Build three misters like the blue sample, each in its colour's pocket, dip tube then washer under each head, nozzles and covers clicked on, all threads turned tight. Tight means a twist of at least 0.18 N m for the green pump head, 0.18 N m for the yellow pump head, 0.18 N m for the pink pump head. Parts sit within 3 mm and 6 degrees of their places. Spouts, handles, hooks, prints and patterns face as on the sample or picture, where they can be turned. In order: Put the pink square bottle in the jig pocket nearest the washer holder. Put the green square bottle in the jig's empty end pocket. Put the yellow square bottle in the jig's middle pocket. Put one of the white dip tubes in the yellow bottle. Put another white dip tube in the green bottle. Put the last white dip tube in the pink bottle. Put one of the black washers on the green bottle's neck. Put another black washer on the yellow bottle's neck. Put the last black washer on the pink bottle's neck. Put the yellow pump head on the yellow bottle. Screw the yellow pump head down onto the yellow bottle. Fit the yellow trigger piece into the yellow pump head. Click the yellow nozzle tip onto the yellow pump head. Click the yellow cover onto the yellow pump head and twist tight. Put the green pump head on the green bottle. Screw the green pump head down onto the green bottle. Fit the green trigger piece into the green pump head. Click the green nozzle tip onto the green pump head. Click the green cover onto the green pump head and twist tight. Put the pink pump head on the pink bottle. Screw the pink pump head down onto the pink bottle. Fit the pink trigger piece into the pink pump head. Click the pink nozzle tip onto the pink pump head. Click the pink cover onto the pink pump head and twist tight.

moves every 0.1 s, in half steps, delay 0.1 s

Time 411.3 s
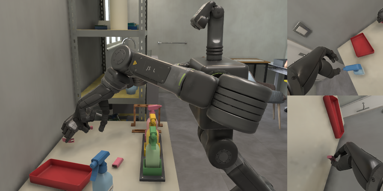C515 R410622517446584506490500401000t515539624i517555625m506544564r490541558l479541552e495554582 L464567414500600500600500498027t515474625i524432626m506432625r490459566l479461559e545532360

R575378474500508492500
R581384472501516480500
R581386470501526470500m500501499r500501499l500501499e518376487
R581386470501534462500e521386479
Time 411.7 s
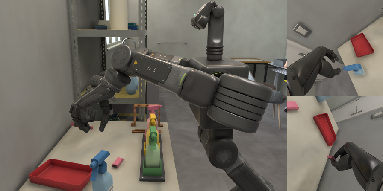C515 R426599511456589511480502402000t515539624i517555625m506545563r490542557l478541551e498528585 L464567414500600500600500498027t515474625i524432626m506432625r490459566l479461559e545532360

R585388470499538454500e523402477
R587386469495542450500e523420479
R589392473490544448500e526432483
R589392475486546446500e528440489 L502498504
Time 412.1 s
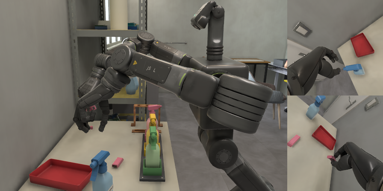C515 R444578506489598516455510411000t515539624i517555625m506545562r490542556l478542551e503511582 L464567414500600500600500498027t515474625i524432626m506432625r490459566l479461559e545532360

R593396475482548444500e530448497
R595398477478550445500e532458509
R600404483474550445500e539466525
R604406489468550447500e547470541
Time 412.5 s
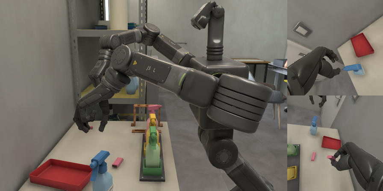C515 R464558501528596499433519428000t515539624i517555625m506545562r490542556l478542551e510502584 L464567414500600500600500498027t515474625i524432626m506432625r490459566l479461559e545531360

R608416497467548451500e558478556
R612428505465546457500e566488570
R603460519467540465500e564514582
R583498536469534471500e555544592
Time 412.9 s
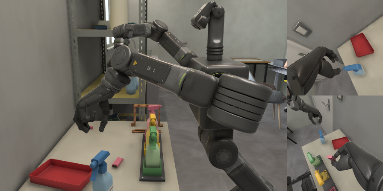C515 R486544500548581466419526447000t515539624i517555625m506545562r490542556l478542551e523499597 L464567414500600500600500498027t515474625i524432626m506432625r490459566l479461559e545531360

R554548554471530475500
R524588569469532475500
R504614576469532477500
R496618572471528481500
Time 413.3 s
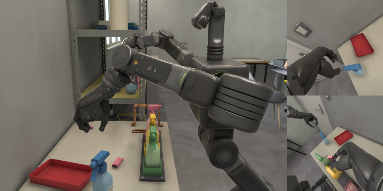C515 R493559511550562440414530459000t515539624i517555625m506545562r490542556l478542551e533517616 L464567414500600500600500498027t515474625i524432626m506432625r490459566l479461559e545531360

R502602560478522487500
R517574542488514492500
R521542521494506498500
R514516508
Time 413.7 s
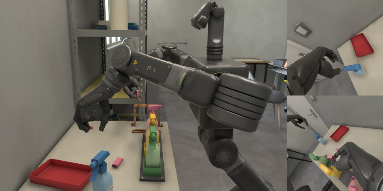C515 R495574520547551428412532466000t515539624i517555625m506545562r490542556l478542551e542531625 L464567414500600500600500498027t515474625i524432626m506432625r490459566l479461559e545531360

hold
R500498500502500500500
hold
hold
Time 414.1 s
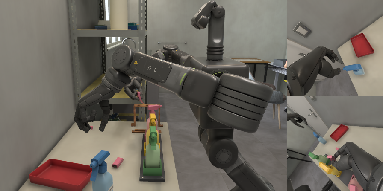C515 R495575520546552428412532466000t515539624i517555625m506545562r490542556l478542551e542532625 L464567414500600500600500498027t515474625i524432626m506432625r490459566l479461559e545531360

hold
hold
R498500500t503510497r500501500
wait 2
R500500502
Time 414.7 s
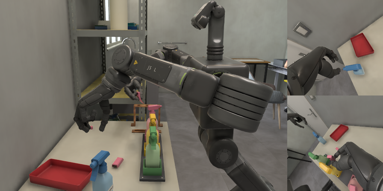C515 R495575520546552428412532466000t516538624i517555625m506545562r490543556l478542551e542531625 L464567414500600500600500498027t515474625i524432626m506432625r490459566l479461559e545531360

hold
hold
hold
B494494500
B484485500
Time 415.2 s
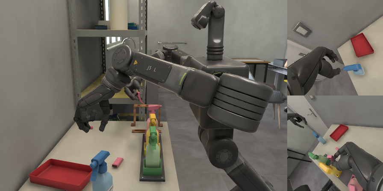C515 R495575520547552428412532466000t516538624i517555625m506545562r490543556l478542551e543532625 L464568414500600500600500498027t515474625i524432626m506432625r490459566l479461559e546531360

B473474499
B464465499
B458460499
R502498504 B456458499
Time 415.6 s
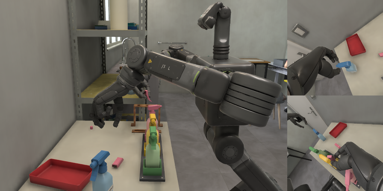C515 R510575534546552428412532466000t516538624i517555625m506545562r490543556l478542551e558532639 L479567428500600500600500497027t515474625i524432626m506432625r490459566l479461559e560531373

B458460499
B464465499
B472473500
Rt500507498i501493498 B482483500
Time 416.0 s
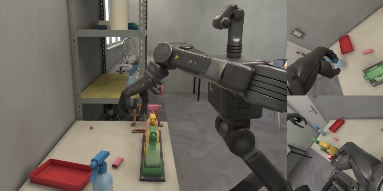C515 R525575548546552428411531466000t517538624i517555625m506545562r490543556l478542551e570532650 L494567442499600499600500497027t515474625i524432626m506432625r490459566l479461559e573531385

Rt499504499i500496499m500499502r500500501l500499501
Rm500499503r500499502l501499502
Rm500499503
Ri501495498r500499502l501500502
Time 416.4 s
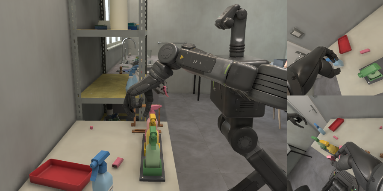C515 R527575549546552428412532466000t516538624i516556626m506544565r490542558l479541553e574531654 L495568443500600500600500497027t515474625i524432626m506432625r490459566l479461559e577531389

hold
hold
hold
hold
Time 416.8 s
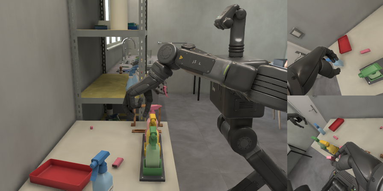C515 R527575550546552428411532466000t516538624i516556625m506544566r490541559l479541554e575532654 L496567444500600499600500497027t515474625i524432626m506432625r490459566l479461559e577531389

hold
R510522504e508522508
R526548509
R545578519
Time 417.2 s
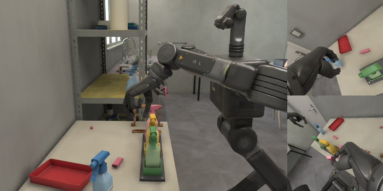C515 R529579550546552428411532466000t516538624i516556625m506544566r490541559l479541554e576535655 L496567443500600500600500497027t515474625i524432626m506432625r490459566l479461559e577531389

R551592522e537552517
R524586511
R490568494m500500501
R461540483t500506498
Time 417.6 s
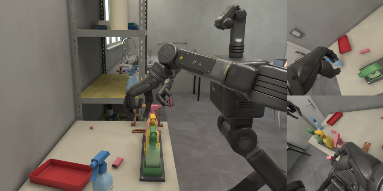C515 R535594553546552428411532466000t516538624i516556625m506544566r490541559l479541554e580542657 L496567444500600499600500497027t515474625i524432626m506432625r490459566l479461559e577532389

R453520482i501493498
R464504487i501494498m500500499r500501499l500500499
R480500493500500500500t500504499i500495499
hold
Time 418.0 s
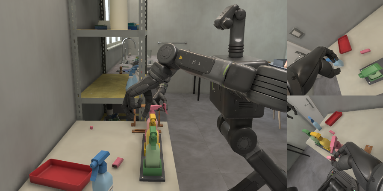C515 R527599549546552428412532466000t516538624i516556626m506544566r490542559l479541553e570542654 L496567444500600500600500497027t515474625i524432626m506432625r490459566l479461559e577532389

R498498500i501495498m500500501r500499501l500500501
hold
hold
hold
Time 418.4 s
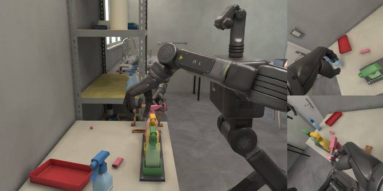C515 R527598549546552428412532466000t515537624i516555625m506544567r490541559l478541554e569542653 L496567444500600500600500497027t515474625i524432626m506432625r490459566l479461559e577532389

R498500500506506492500
R494500498512512486500e488484492
R488500494512512486500
R482500493508508492500
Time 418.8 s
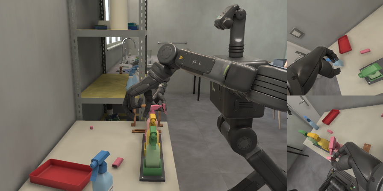C515 R526599549546552428412540473000t515537624i516555625m506544567r490541560l478541554e567540652 L496567444500600500600500497027t515474625i524432626m506432625r490459566l479461559e577531389

R480500493
R480498493
R480498493
R480498493
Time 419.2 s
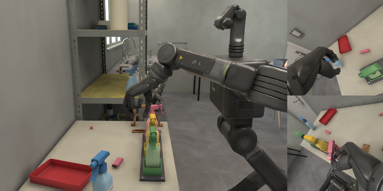C515 R522599547546553428413542475000t515537624i516555625m506544567r490541560l478541554e563539650 L496567444500600500600500497027t515474625i524432626m506432625r490459566l479461559e577531389

hold
R496498498
hold
hold
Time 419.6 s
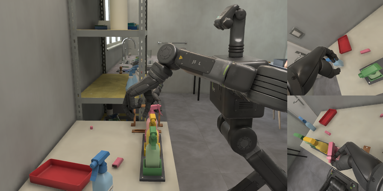C515 R520599546546553428413542475000t515538624i516555625m506544567r490541560l478541554e561539649 L496567444500600500600500497027t515474625i524432626m506432625r490459566l479461559e577531389

R498500500
R494500500
R494498498
hold
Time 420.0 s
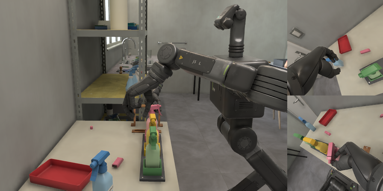C515 R519599546546553428413542475000t515537624i516555625m506544567r490541560l478541554e561539649 L496567444500600500600500497027t515474625i524432626m506432625r490459566l479461559e577531389

R500498500
hold
hold
R500498502t500503499i500498499
Rt499500500i500499500
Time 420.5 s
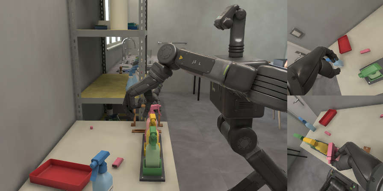C515 R519599546546553428413541475000t515537624i516556625m506544567r490541560l478541554e561539649 L496567444500600500600500497027t515474625i524432626m506432625r490459566l479461559e577531389

R498498502t500499500i500501500
R498498504t500498500i500502500
Rt501498500i500502500
R500498504t501497500i500503500
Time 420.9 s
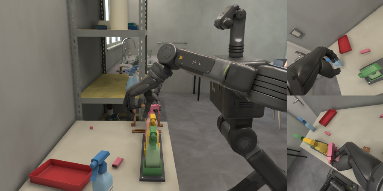C515 R519599546546553428413542475000t515536625i516557625m506544567r490541560l478541554e561539649 L496567444500600500600500497027t515474625i524432626m506432625r490459566l479461559e577531389

R494492510t500496500i499504500m500500502r500500502l500500501
R489484518r500500503l500500502
R485478527m500500502r500501503
R485478527m500500502r500500502l500500502
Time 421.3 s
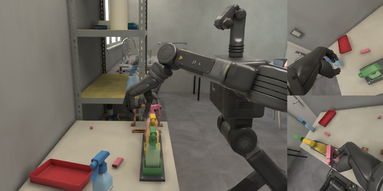C515 R517597549546553428413541475006t515532625i516561625m507544569r490541562l478541555e562539650 L496567444500600500600500497027t515474625i524432626m506432625r490459566l479461559e577531389

R489486518m500500502r500500502
Ri500501500m500500502l500500501
Rm500500502r500500502l500500501
Rm500500502r500499501
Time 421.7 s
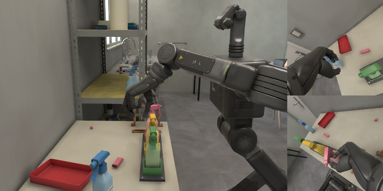C515 R515595552546553428413541475007t515531625i516562625m507544572r490541565l478541558e564540651 L496567444500600500600500497027t515474625i524432626m506432625r490459566l479461559e577531389

Rr500499501l500499501
Rm500500502r500499501l501498502
hold
Rt500496501i500506502m499499505
Rt500483502i501520503m499502520
Rt500468501i503532501m498522542
Rt500464498i506532498m499554544
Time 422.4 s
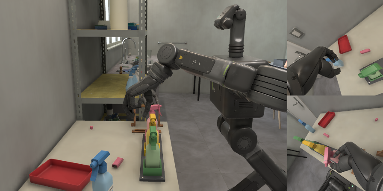C515 R515595552546553428413542475016t515525626i516571628m506543582r490540566l479539560e564540651 L496567444500600500600500497027t515474625i524432626m506432625r490459566l479461559e577531389

Rt500474496i506523496m501553526
Ri505511497m502538506
Rm501516500
hold
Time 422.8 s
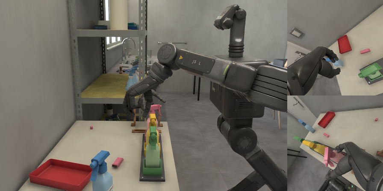C515 R515595552546553428413541475096t515489623i523605625m506602625r490540566l479539560e564540651 L496567444500600500600500497027t515474625i524432626m506432625r490459566l479461559e577531389

hold
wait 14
R486484514506504502500t500509501i500492501m500497499
R471466531514512508500t500515501i500487501m500491499
R452442552529524515500t500516501i500486501m500488500
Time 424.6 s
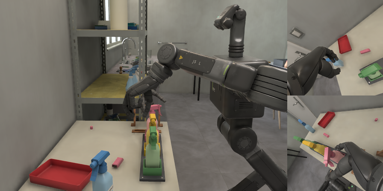C515 R513593553544555429412541477093t515494624i524600625m506603625r490540566l479539560e565537651 L496567444500600500600500497027t515474625i524432626m506432625r490459566l479461559e577531389

R442430564541534519500t500514500i500488500m500487500
R432420570551540520500t500514500i500488500m500487500e512422488
R430420568553540518500t500507500i500489500m500488500e499420478
R442434556540530513500t500506500i500495500m500488500e493436476
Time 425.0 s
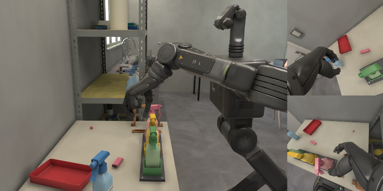C515 R503582565524575438406534504061t515511624i523585625m506589625r490540566l479539560e568528651 L496567444500600500600500497027t515474625i524432626m506432625r490459566l479461559e577531389

R457454541526520507500i500495500m500495500
R475476523t500503500i500497500m500495500
Rt500502500i500497500m500499500
R500498502t500501500i500499500m500498500
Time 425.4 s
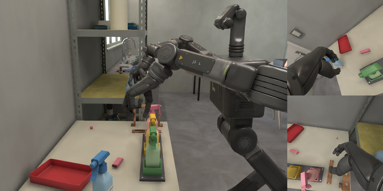C515 R492573574510587452406525525045t515517624i523577626m506577625r490540566l479539560e567519647 L496567444500600500600500497027t515474625i524432626m506432625r490459566l479461559e577531389

Rt500502500i500498500
Rt500500501i500501500
Rt500499500i500501500
Rt500499500 B501501500
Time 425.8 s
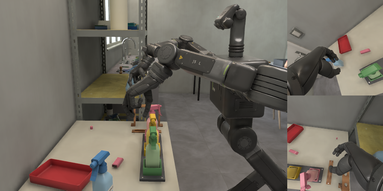C515 R493573574510587452406525525044t515517625i523576626m506576625r490540566l479539560e567519647 L496567444500600500600500497027t515474625i524432626m506432625r490459566l479461559e577531389

B506508500
B514520500
R496500494502500500500 B521531500
B524535499
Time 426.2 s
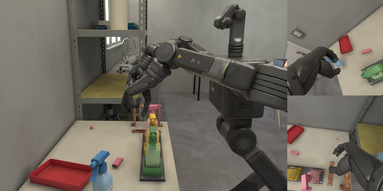C515 R489573569509587451406524525045t515517624i523576626m506576625r490540566l479539560e562519640 L492566438499600499600501497027t515474625i524432626m506432625r490459566l479461559e572531382

B521530499
R500498502 B512517500
hold
hold
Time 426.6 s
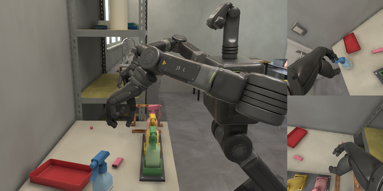C515 R480573557510588453406525525045t515517624i523576626m506576625r490540566l479539560e557519632 L483568427501600500600499497027t515474625i524432626m506432625r490459566l479461559e566531374

hold
hold
hold
hold
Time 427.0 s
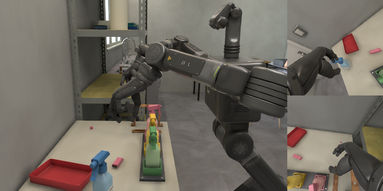C515 R482573560510587452406524525045t515517624i523576626m506576625r490540566l479539560e557519633 L486567430500600499600500497027t515474625i524432626m506432625r490459566l479461559e566531375

hold
hold
hold
hold
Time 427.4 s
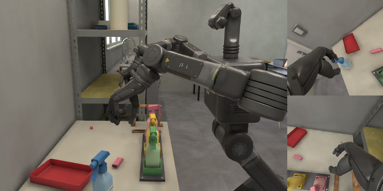C515 R482573559510587452406524525045t515517624i523576626m506576625r490540566l479539560e556519632 L485567429500600500600500497027t515474625i524432626m506432625r490459566l479461559e566531374

R482514507502502500500
R460532513506504502500
R435554522512510502500e451516478
R415568529518514503500e437518468
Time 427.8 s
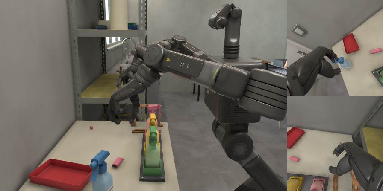C515 R477577561508589455407523528045t515517624i523576626m506576625r490540566l479539560e554519631 L485567429500600500600500497027t515474625i524432626m506432625r490459566l479461559e566531374

R403578533524518503500
R397580534528520503500
R395582534530524503500e414532435
R395582534532524503500
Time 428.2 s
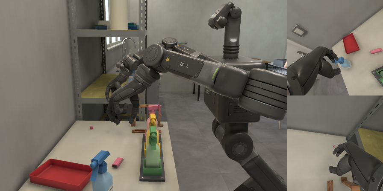C515 R457592568503595469411516542045t515517624i523576626m506576625r490540566l479539560e540522623 L485567429500600499600500497027t515474625i524432626m506432625r490459566l479461559e566531374

R397584534532524501500
R397584534530522501500
R403586531526520501500
R411586529524518499500e439590404
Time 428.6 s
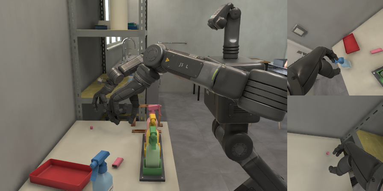C515 R434612576500600491419505559045t515517624i523576626m506576625r490540566l479539560e520535602 L485567429500600500600500497027t515474625i524432626m506432625r490459566l479461559e566532374

R439570522518512499500e457580423
R464552515510508502500e476556447
R484530509506504502500
R494516504
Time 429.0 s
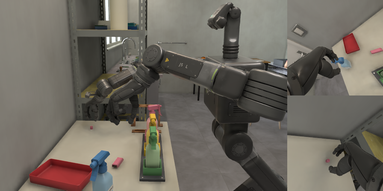C515 R425624579500600499423501564045t515517624i523576626m506576625r490540566l479539560e514547590 L485567429500600500600500497027t515474625i524432626m506432625r490459566l479461559e566531374

R498506504
hold
hold
hold
hold
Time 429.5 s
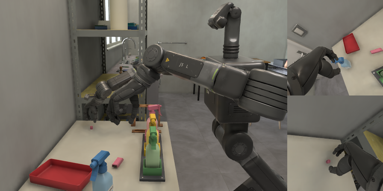C515 R424625580500600500423500564045t515517624i523576626m506576625r490540566l479539560e513548589 L485567429500600500600500497027t515474625i524432626m506432625r490459566l479461559e566531374

hold
hold
R502496502
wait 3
R502512502t500505500i500495500m501495500
R502528504
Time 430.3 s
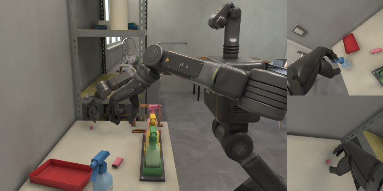C515 R424624580500600500423500564044t515517624i523576626m506576625r490540566l479539560e513549589 L485567429500600500600500497027t515474625i524432626m506432625r490459566l479461559e566531374

R502542502t500505500i500495500m500495500
R502544504t500504500i500494500m500495500
R502538502t500504500i500494500m500495500
R502526502500498502500t500504500i500494500m500495500
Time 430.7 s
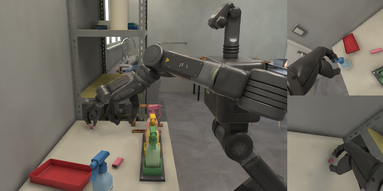C515 R424633580501600500423500564030t515523625i524568626m506569625r490540566l479539560e513555587 L485567429500600500600500497027t515474625i524432626m506432625r490459566l479461559e566531374

R502514502t500505500i500494500m500495500
Rt500505500i500494500m500495500
Rt500505500i500494500m500495500
Rt500505500i500494500m500495500
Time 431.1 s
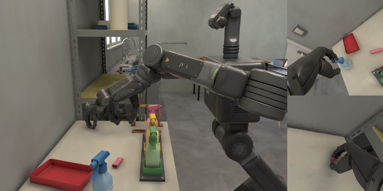C515 R424636580500600500423500564019t515528625i524562626m506563625r490540566l479539560e513556587 L485567429500600500600500497027t515474625i524432626m506432625r490459566l479461559e566531374

Rt500505500i500494500m500495500
Rt500501500i500498500m500495500
Ri500499499m500495500
R502490500t500504499i500496499m500499500
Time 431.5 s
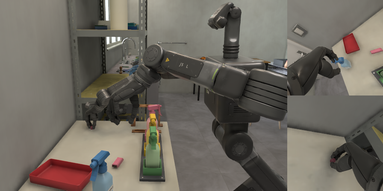C515 R424636580500600500423500564012t515530625i524557626m507557626r490540566l479539560e513556587 L485567429500600500600500497027t515474625i524432626m506432625r490459566l479461559e566531374

R502476500t501513497i499493498m500498498r500500499l500500499
R502450502t502519494i498490497m499495497r500500497l501500497
R502424502m499494497e503446518
R502412502i497490496m499493497r500500497l501500497
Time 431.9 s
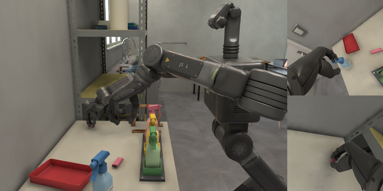C515 R424629580500600500423500564008t515534624i525556626m506557625r490540564l479539558e514550590 L485567429500600500600500497027t515474625i524432626m506432625r490459566l479461559e566531374

R502420502i497489496r500500497
R502444502l500500498
R502472502t502516495r500500497l500500498
Ri497488496m500493497l500501498
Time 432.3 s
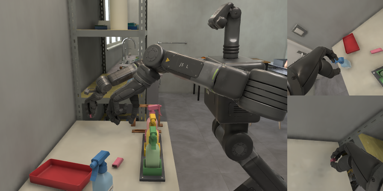C515 R424616580500600500423500564007t515534624i524556626m506556625r491540561l479539555e514543592 L485567429500600500600500497027t515474625i524432626m506432625r490459566l479461559e566531374

Rt501517495r499500497l500501498
Rt502518494m500493496r499501498l500501498
hold
Rt502519493m500492496r500501499l500501499 B493498500
